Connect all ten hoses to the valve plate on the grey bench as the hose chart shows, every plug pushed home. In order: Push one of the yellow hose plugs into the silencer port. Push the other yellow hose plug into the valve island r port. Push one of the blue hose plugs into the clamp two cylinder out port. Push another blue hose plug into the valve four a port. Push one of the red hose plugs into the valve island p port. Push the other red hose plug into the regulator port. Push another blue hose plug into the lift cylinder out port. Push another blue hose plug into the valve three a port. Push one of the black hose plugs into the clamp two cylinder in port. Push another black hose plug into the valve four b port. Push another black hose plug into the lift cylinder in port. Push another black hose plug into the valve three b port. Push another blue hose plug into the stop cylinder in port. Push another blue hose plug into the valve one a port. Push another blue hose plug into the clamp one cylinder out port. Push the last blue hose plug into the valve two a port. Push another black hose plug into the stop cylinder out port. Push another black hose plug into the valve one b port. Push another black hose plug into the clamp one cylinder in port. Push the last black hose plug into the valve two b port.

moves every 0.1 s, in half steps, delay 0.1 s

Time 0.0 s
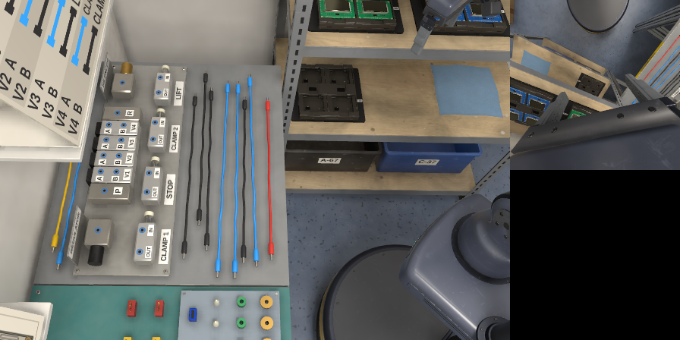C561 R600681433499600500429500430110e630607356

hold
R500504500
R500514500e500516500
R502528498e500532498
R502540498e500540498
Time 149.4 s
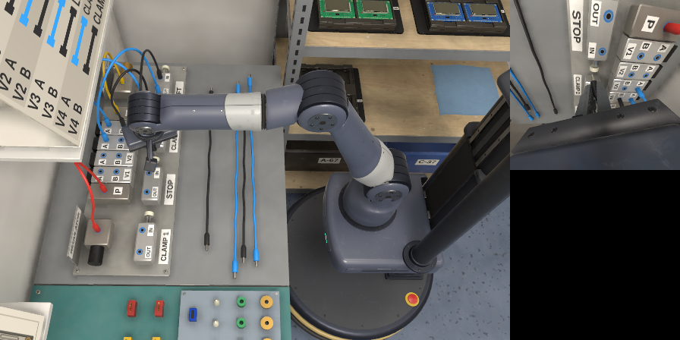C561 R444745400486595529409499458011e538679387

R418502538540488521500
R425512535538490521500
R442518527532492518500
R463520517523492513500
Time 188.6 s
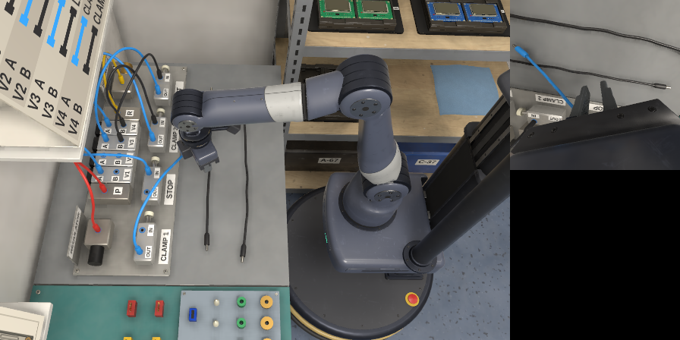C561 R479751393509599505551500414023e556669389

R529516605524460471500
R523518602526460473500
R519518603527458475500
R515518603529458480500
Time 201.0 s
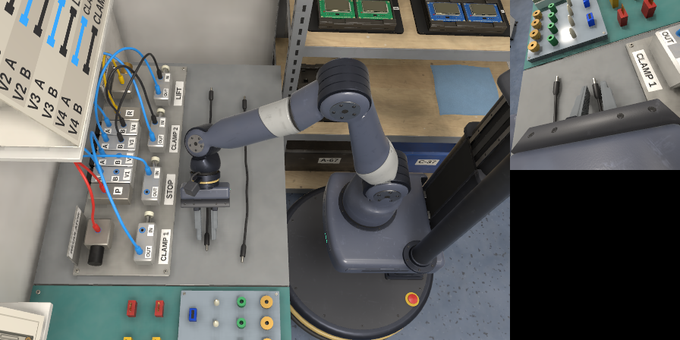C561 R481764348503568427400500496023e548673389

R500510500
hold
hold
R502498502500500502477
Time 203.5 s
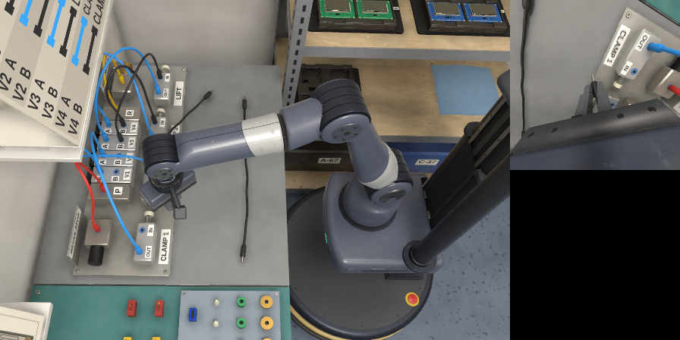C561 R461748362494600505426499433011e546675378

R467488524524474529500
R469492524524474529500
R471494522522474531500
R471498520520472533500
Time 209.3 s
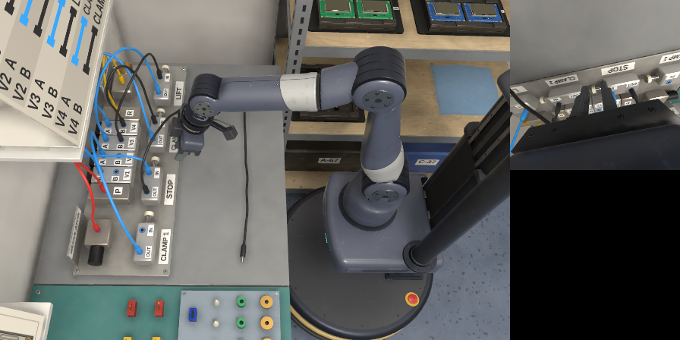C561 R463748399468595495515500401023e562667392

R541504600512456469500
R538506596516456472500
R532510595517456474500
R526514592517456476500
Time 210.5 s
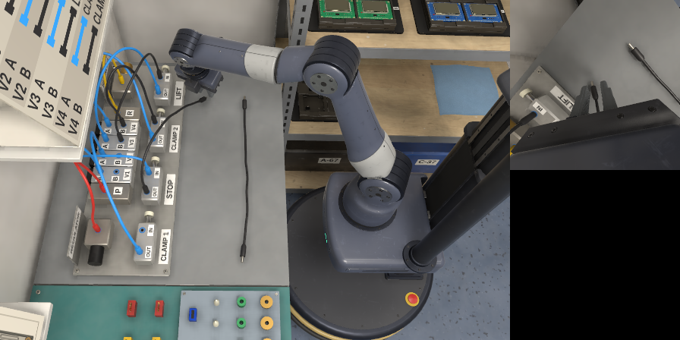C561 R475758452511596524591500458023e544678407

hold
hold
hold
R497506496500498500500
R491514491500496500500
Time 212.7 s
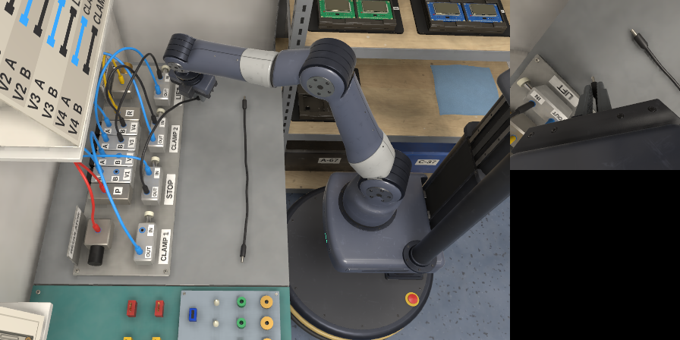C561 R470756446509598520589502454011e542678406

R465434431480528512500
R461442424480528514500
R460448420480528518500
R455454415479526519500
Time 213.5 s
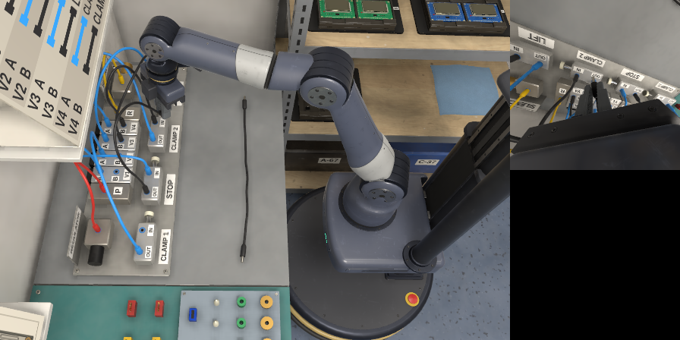C561 R451733413487599491561501421011e541678400

R414514446482528528500
R415532457484526528500
R420546461488522531500
R441554456488516529500
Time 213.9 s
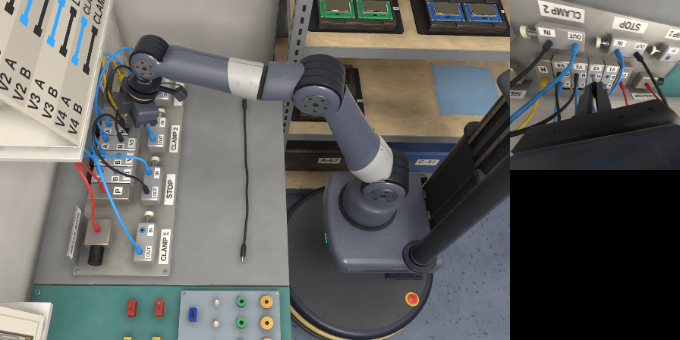C561 R433736400465592483543499410011e537680397

R463554447490510529500
R486542454493504521500
R502526466496500514500
R506514483
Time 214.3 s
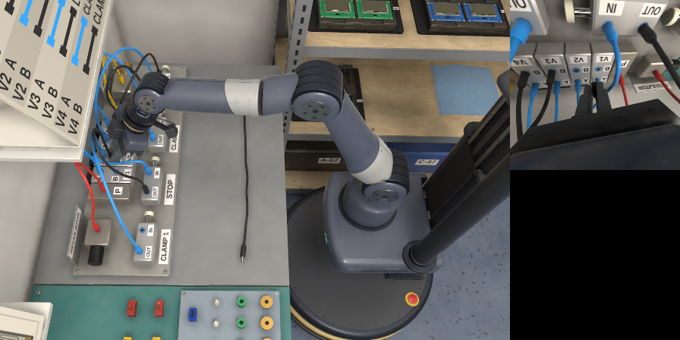C561 R423747390447582480535500406011e537680394

R505504495500500502500
hold
hold
hold
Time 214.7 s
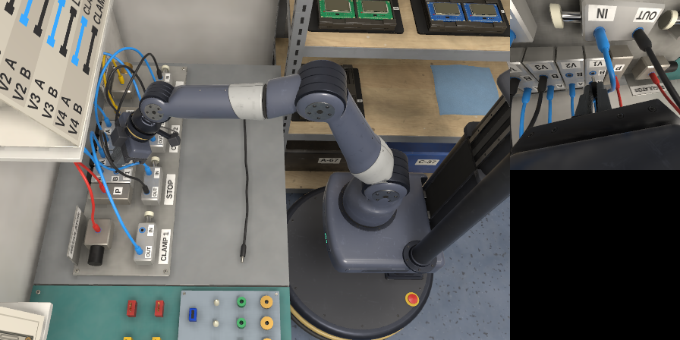C561 R424748387444580479535500406011e538679393

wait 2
R500502498
R502506498498500500500
R502510498
R502512500
R500516500
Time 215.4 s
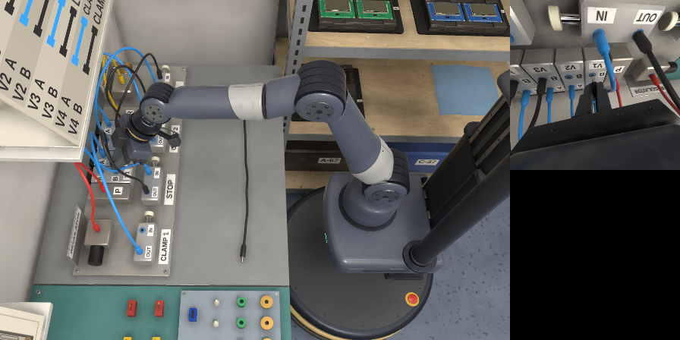C561 R424750387444580479535499406011e538679393

R500518500
R502514500
hold
hold
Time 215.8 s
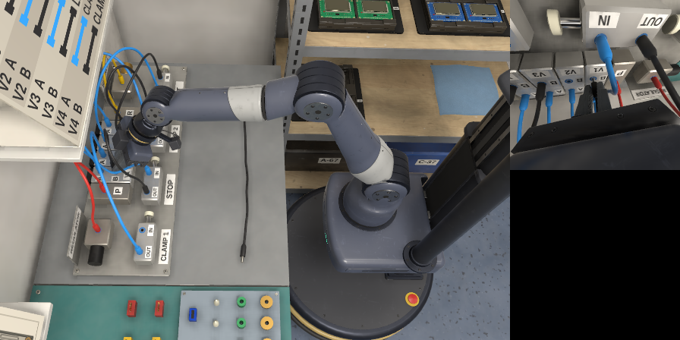C561 R424752387443580479535499406011e537680393

hold
hold
R502516500
R502526500
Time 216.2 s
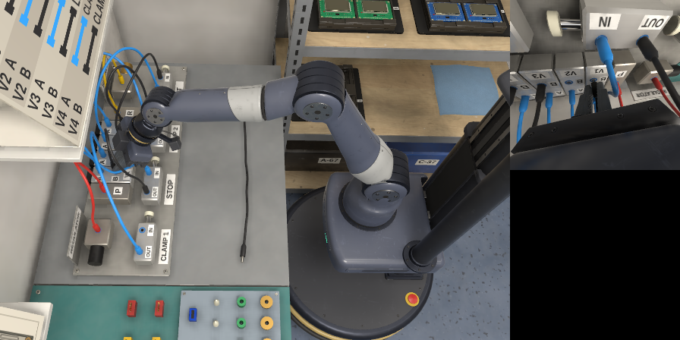C561 R424753387444580479535499406011e537680393

R502532500
R500536500
R500534500
R500526500
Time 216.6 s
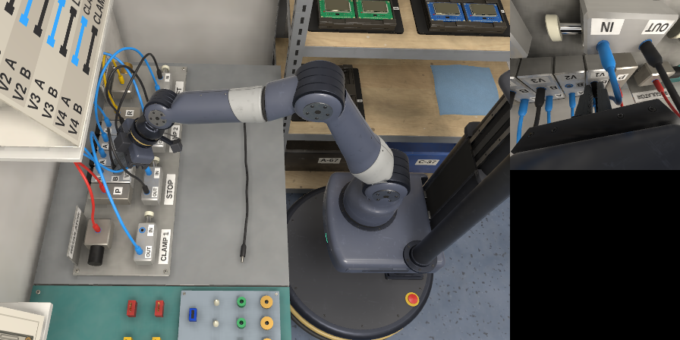C561 R424754387442579478535499406011e537680393

R500516500
R502506500
R502500500
R502496500
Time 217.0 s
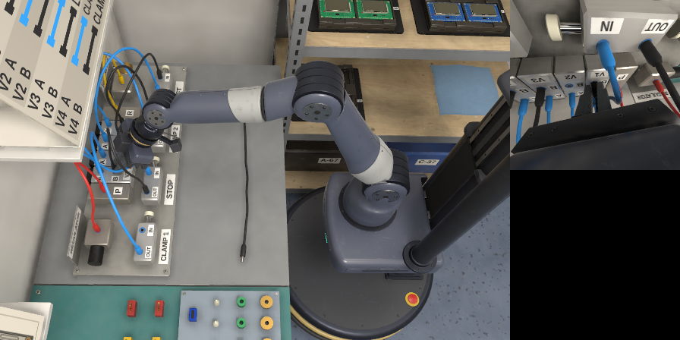C561 R424754387443580478535499406011e537680393

R502494500
hold
hold
R502496500500500500512
hold
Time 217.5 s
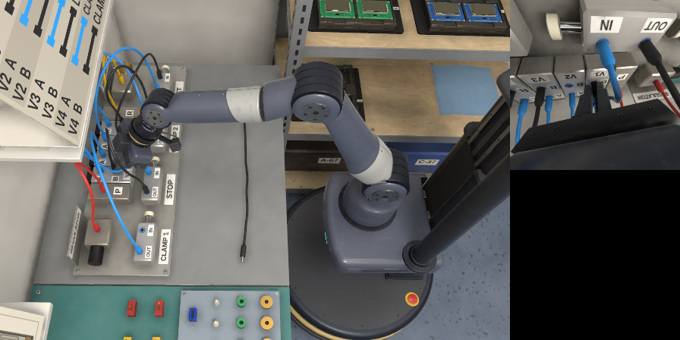C561 R424754387444580479535499406011e537680393

R502498500
hold
hold
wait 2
R515488512503492494500
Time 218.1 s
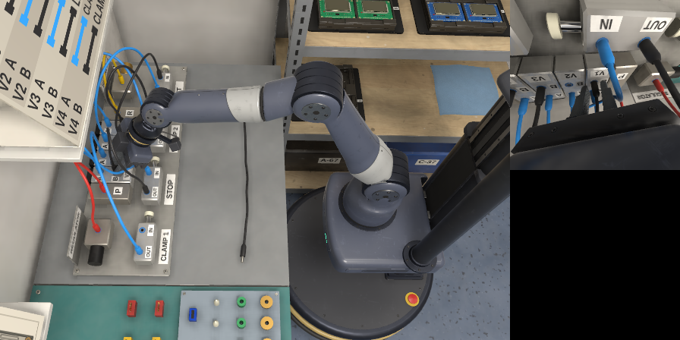C561 R424754387444580479535499406023e537680393

R529474524506484487500
R545454540511482479500
R560442550516486472500
R570440549517502466500
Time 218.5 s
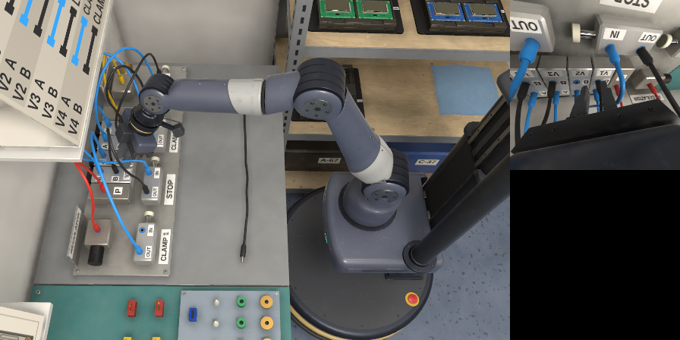C561 R431747393457588478545500411023e539678396

R573448540515520464500
R572460523512534467500
R566476505510542471500
R562488490508546473500
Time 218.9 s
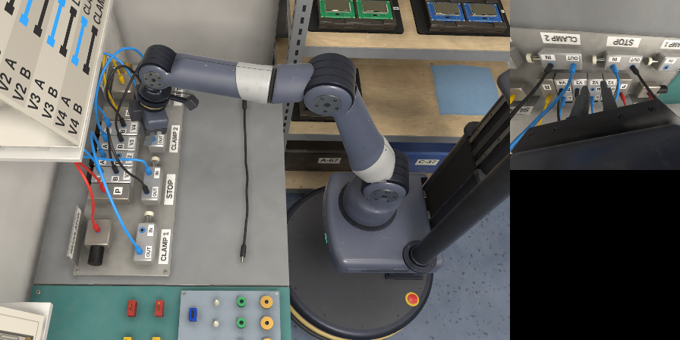C561 R445738400476597491533499405023e543676395

R561496480505548474500
R564502470503548474500
R563506462499546476500
R564510458497546475500
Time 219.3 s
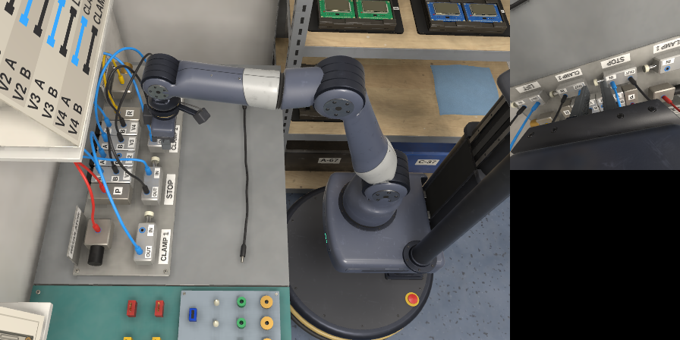C561 R458737396494600500497500400023e546674391

R564514454495548475500
R563514450493548477500
R561516447491548477500
R559518447487548478500
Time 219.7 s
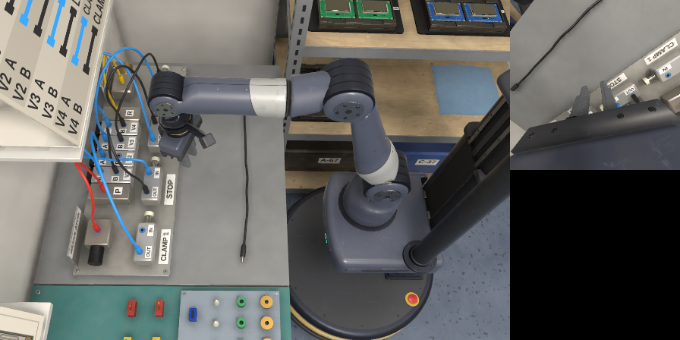C561 R472740385511599495462500408023e550672389

R557520447484546480500
R555520447484546482500
R551520446482548482500
R545518449480546483500
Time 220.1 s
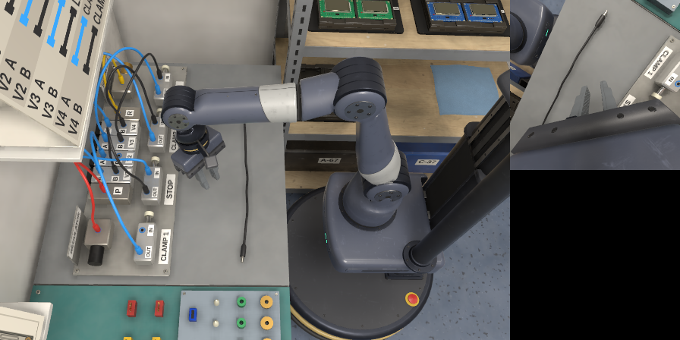C561 R485744373522595478431499428023e554670388

R539520451478546485500
R536520452477546487500
R532520454475546489500
R529522451475546491500
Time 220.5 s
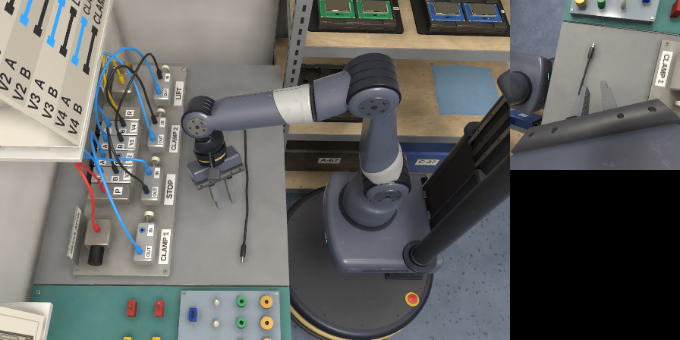C561 R493749362521587456410500457023e560668388

R525524449475546493500
R524530443474544497500
R524534439474542499500
R521530448482534500500
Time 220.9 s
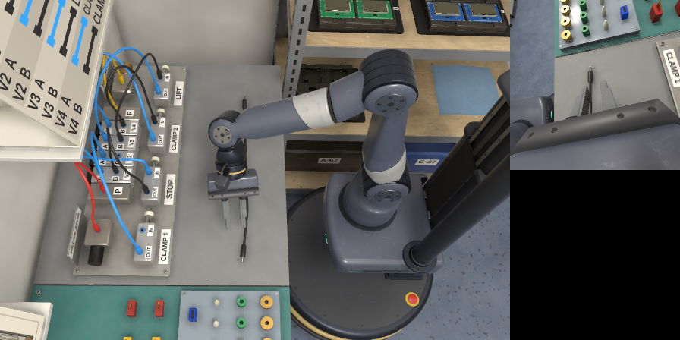C561 R499755350506575435400500490023e567666389

R517524462490524501500
R509512479494512501500
hold
hold
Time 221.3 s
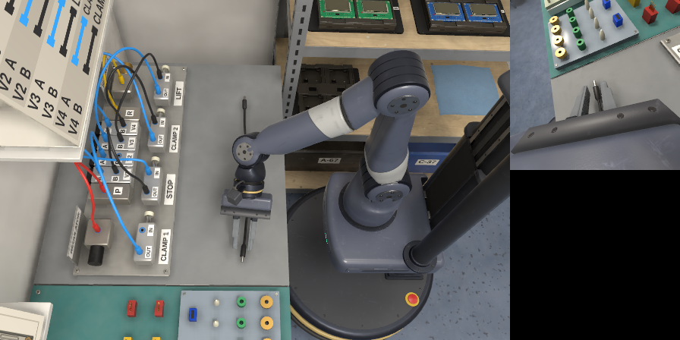C561 R502760341493569428400500510023e571665388

hold
hold
R504510501
R506520501
R504524501
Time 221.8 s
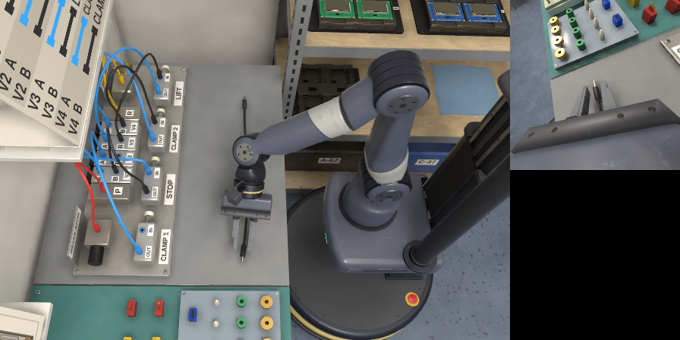C561 R503761341493568427400500510023e570665388

R502522502
R500516502
R500510502
hold
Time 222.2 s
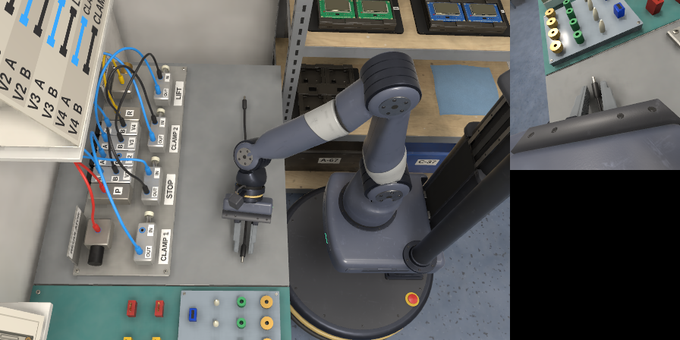C561 R503766341493568427400500510023e567666387

hold
hold
R500500500500500500477
hold
hold
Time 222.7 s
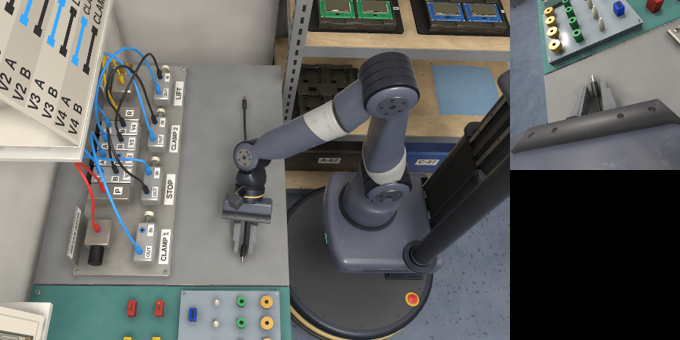C561 R503766341493568427400500510021e566666387

hold
hold
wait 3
R498488502508492501500
R492474501518482500500
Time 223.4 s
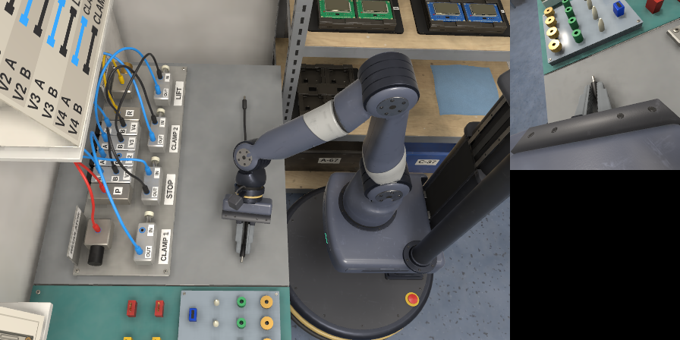C561 R503766341493568427400500510011e566666387

R481464504526474499500
R473462507532470500500
R465466508536470505500
R459468507535470507500
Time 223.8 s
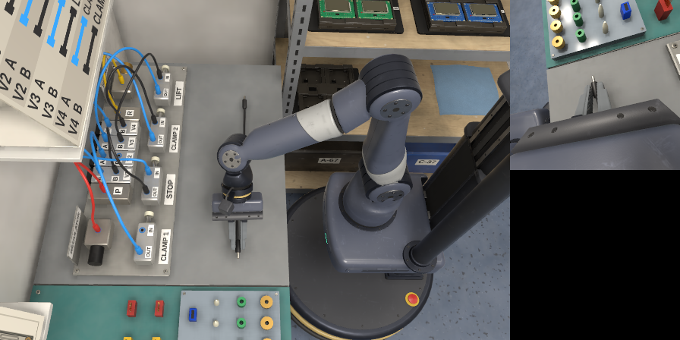C561 R499759342505581441400500491011e566666386

R453472506533468508500
R449476507533468510500
R447478507535470513500
R447478507534470515500
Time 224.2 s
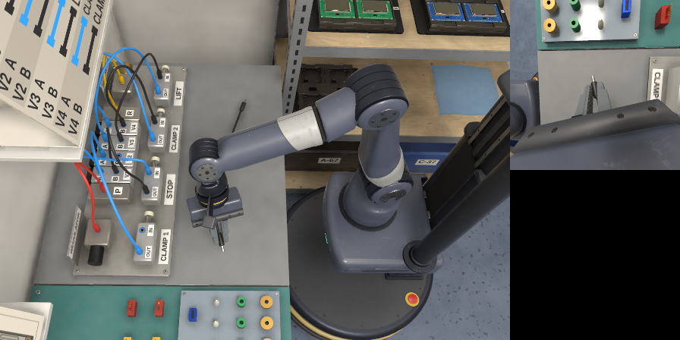C561 R489753343511594467405499467011e559668381

R446480509534470517500
R444482509532470518500
R444482509531470522500
R444484509531470524500
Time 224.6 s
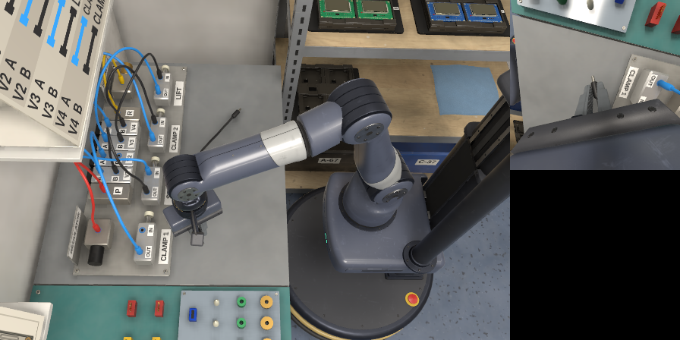C561 R476749345504600494416500447011e552672376

R446486509529472524500
R446486509529472526500
R449490507526470530500
R451492508524470529500
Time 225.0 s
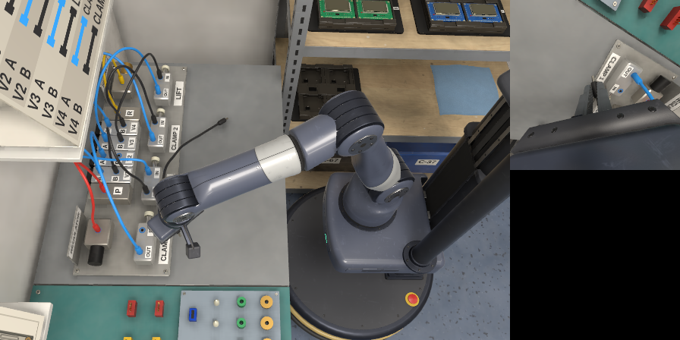C561 R464746346484597516430500429011e550674371

R453496508522470531500
R455500508520470531500
R457506508518468533500
R461512507516470532500
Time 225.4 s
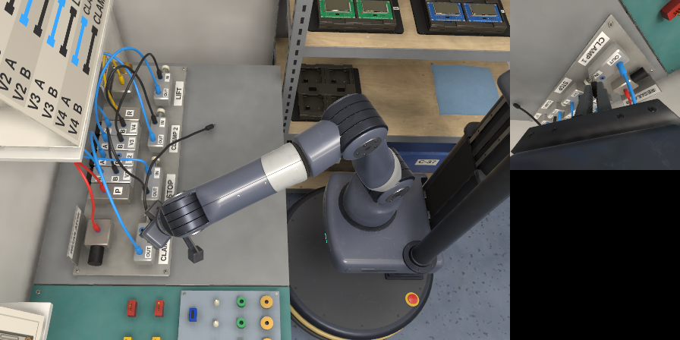C561 R453745348458587526448500415011e551674369

R469514506513474528500
R479514503507478521500
R489508505
hold
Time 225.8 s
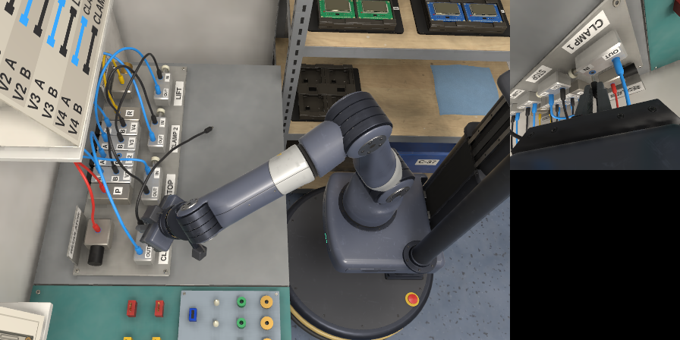C561 R446748349437574523466500406011e553673370

R502500502500500500500
hold
hold
R502498500
